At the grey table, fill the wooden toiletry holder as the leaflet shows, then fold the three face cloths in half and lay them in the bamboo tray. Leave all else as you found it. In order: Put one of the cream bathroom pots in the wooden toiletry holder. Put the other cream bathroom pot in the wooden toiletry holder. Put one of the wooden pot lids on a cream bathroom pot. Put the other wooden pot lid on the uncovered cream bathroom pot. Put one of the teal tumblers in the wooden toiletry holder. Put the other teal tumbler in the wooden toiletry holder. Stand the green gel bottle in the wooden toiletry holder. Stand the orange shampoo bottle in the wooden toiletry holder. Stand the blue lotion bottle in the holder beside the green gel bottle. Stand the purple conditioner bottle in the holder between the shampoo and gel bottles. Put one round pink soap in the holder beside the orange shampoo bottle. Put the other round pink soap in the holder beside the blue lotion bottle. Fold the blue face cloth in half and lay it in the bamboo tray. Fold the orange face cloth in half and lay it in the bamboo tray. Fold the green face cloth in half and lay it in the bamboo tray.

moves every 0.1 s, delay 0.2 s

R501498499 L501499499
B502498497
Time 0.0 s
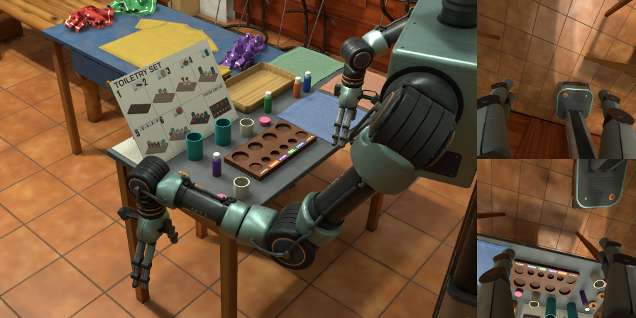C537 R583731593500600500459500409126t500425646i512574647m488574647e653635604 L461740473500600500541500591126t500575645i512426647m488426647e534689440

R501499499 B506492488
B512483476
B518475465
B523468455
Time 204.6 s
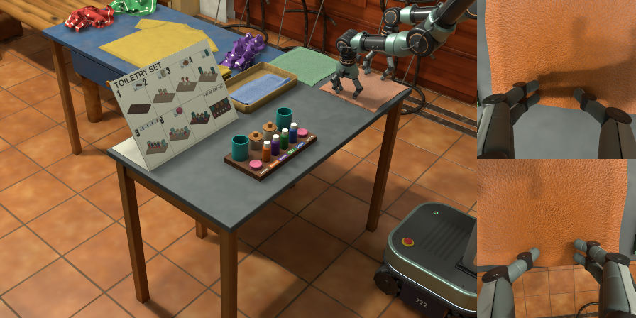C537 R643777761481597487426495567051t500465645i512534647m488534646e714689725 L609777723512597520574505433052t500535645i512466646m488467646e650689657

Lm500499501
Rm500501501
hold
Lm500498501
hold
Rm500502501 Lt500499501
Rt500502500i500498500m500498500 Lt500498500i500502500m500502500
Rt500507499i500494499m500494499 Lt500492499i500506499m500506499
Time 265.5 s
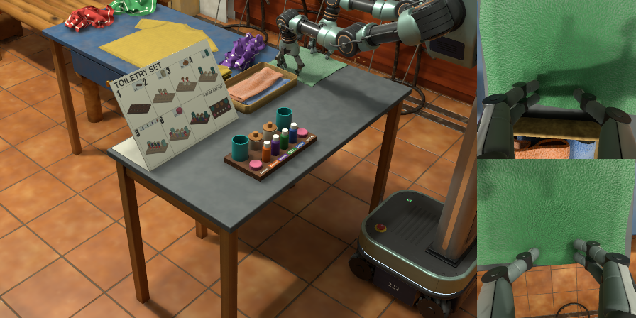C537 R593777806482597487426495567052t500465645i512534647m488534647e668711767 L558777768510598519574505433052t500535645i512466646m488466646e603710697

L502502500501500500500m500500501
R501502498
L502503499
Rt500500501
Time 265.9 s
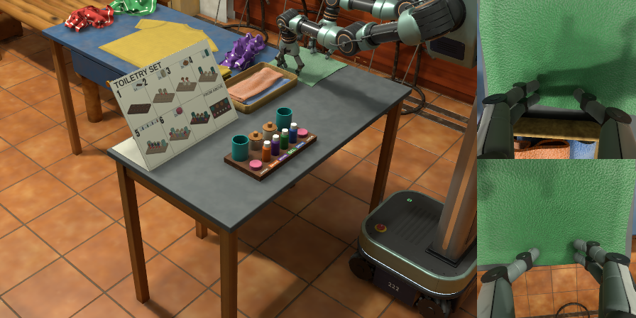C537 R593777806482598487426495567052t500465645i512534647m488534646e668711767 L558777768510598520574506433052t500535645i512466646m488466646e603710697

Lm500499500
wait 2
Rt500503500i500498500m500498500 Lt500498500i500502500m500502500
R500503498t500508498i500494499m500494499 Lt500493499i500505499m500506499
R500503498501500501500t500514497i500489498m500489498 Lt500486497i500511498m500511498
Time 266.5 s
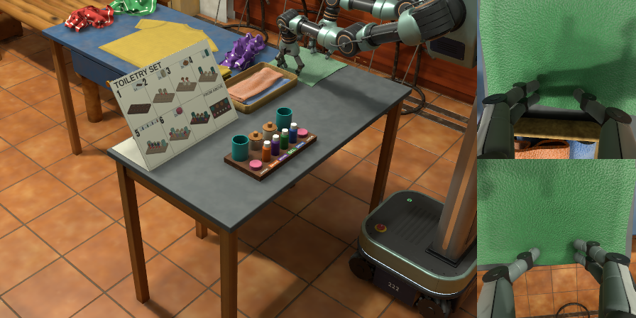C537 R593777805482598487426495567052t500465646i512534647m488534647e668711767 L558777768511597520574506433052t500535645i512466646m488466647e603710697

Rt500522494i500484497m500483497 L501503500t500478494i500515497m500517496
Rt500521494i500485496m500483496 Lt500478494i500515497m500517496
R501502499i500488498m500485497 L501502499t500483495i500512497m500516496
R502502498t500507499i500492499m500488498 L503502498t500490498i500510498m500514497
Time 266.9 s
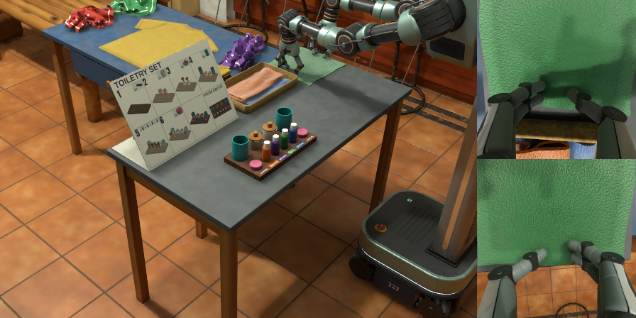C537 R592777806481597488426494567020t500484641i512519644m488523645e669712766 L558777769510597520574506433021t500517641i512480644m488477644e603710697

R503502497t500500502i500498501m500494500 L504502497500500500500t500498501i500505500m500509499
R503502497500500500500t500497503 Lt500501503i500502502m500505501
R503503497t500487505i500509503m500505503 L503502498500500500500t500504503i500499502m500502501
R503504497t500493504i500504503m500503502 L503504498500500500500m500503501
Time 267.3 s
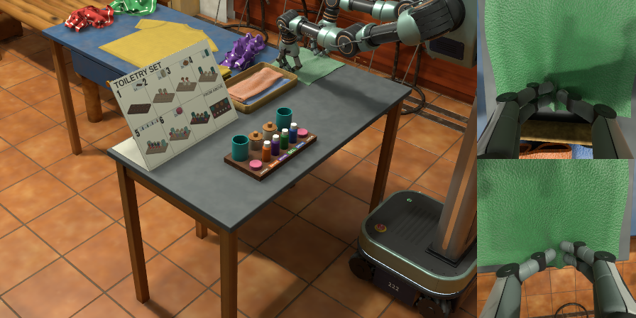C537 R592777806480597489426493567009t500489641i512513644m488518644e669712766 L558777769510597521574507433006t500510640i512487643m488485643e604710696

R502504497500500500500t500499502i500500501m500500501 L503504498500500500500t500502502i500499501m500502501
Rt500507499i500493499m500496500 L503504498500500500500t500499500i500501500m500504500
Rt500513495i500488496m500490498 Lt500497500i500502501m500505500
Rt500516493i500487495m500487496 L503505498t500492497i500507498m500509497
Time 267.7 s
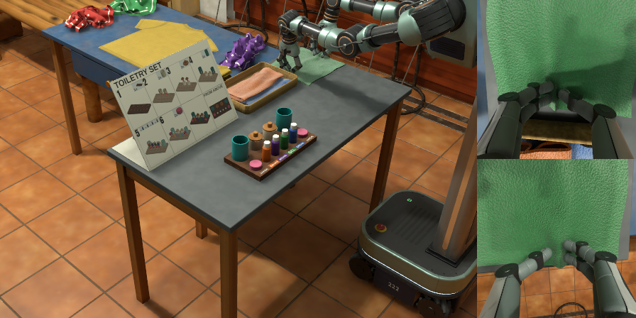C537 R592777806480597490426492567013t500486643i512514645m488519645e669713766 L558777769508597522574508433007t500511642i512488644m488486645e604711696

R502504497500500500500t500514494i500489496m500486496 L503505498500500500500t500490496i500508498m500511497
Ri500490497m500486496 Lt500488495i500510497m500513496
R504503496t500510496 Li500511497
R504503496499500500500t500510495i500489496m500487496 Lt500489495i500511496m500513496
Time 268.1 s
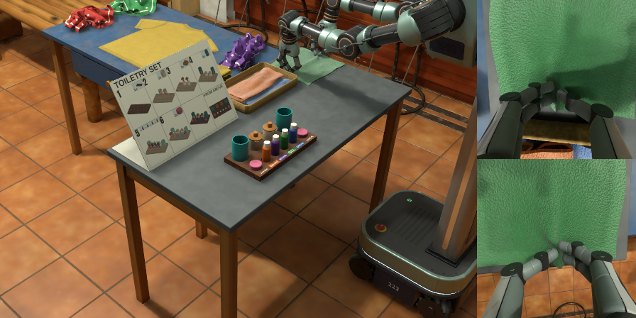C537 R592777806479597491426490567002t500494641i512510644m488515644e669714765 L557777769507597522574510433002t500508641i512489644m488488644e605713696

R504504496t500511495m500487496 L505505496500500499500t500489494i500511496
Rm500486496 L505505496500500500500t500488494
R503505497500500500500
Rt500511494i500488495
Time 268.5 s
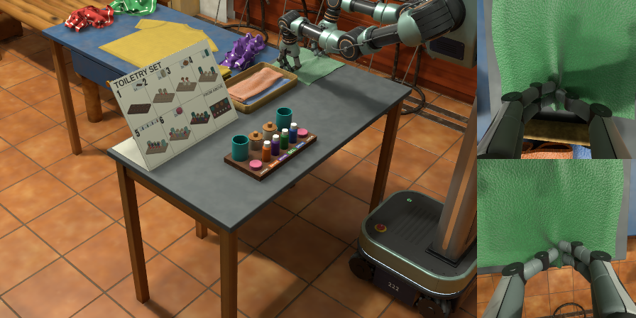C537 R592777806478597491426490567001t500494642i512510645m488515645e670715765 L558777769507597523574511433000t500507642i512491644m488489644e606714695

Rt500512494 L504505497m500514495
hold
hold
R503503496i500487495 L504503497
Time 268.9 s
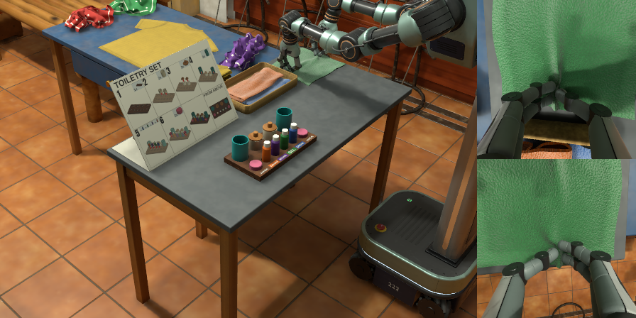C537 R592777806477597492426488567001t500494642i512510645m488514645e670715764 L558777769506597523573511433000t500507642i512491644m488489644e606714695

R502501496m500486495 L504501498
R502499496 L504499498i500511496
R502497496 L504497498
R501494497t500513493m500486495 L503495498t500487494
R501492498i500486494 L502492499i500512495
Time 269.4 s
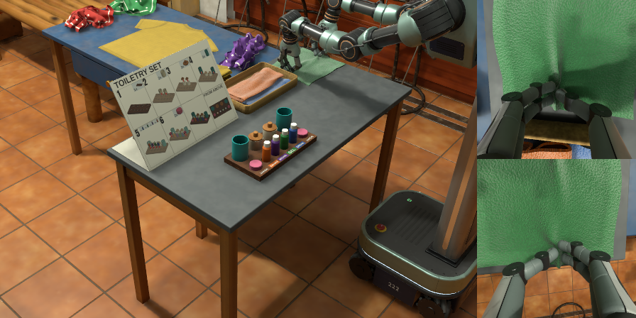C537 R592777805478597491426489567000t500494642i512510645m488512645e670716764 L558777769507597523574510433000t500507642i512491644m488491644e606714695

R501490499 L501490499m500512495
R501490500 L500490499t500487493i500507497m500513495
R501490500 L500490499i500506498
R501491499t500514493 L500491499
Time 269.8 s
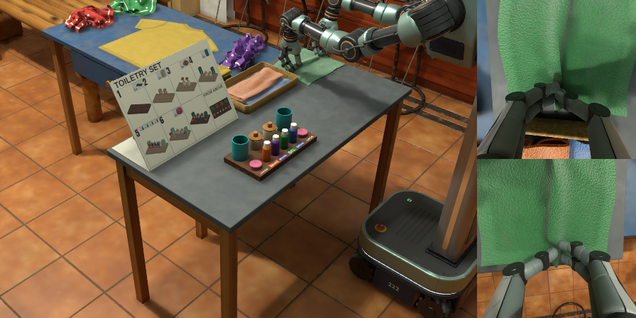C537 R592774805478597491426490567000t500494642i512509645m488511645e670715764 L559774769508597522574510433000t500506642i512497642m488491644e606714695

R501494499 L501494499m500514495
hold
Lt500486493
Rm500487495 Li500505498
